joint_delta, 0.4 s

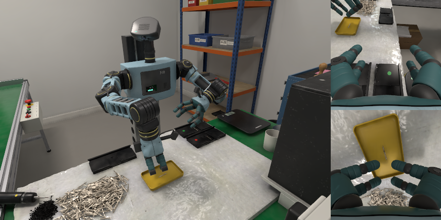R joints 89 27 -67 39 -105 98 -156, 643 -300 38, 7 7 -100, 97 -25 5, 17, tips 19 -17 109, 19 17 109, -19 17 109, -19 -17 109. L joints 51 22 -40 99 92 -72 56, 474 -59 90, -3 -88 -47, -100 1 5, 92, tips 19 54 131, 19 -54 131, -19 -54 131, -19 54 131. Torso joints 466. Camera 1089 -515 493, -78 46 -43, 52 85 -4

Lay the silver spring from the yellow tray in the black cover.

R537411464340477513344501t500499500i500501500m500500500r500500500 Lt500500500i500500500m500500500r500500500
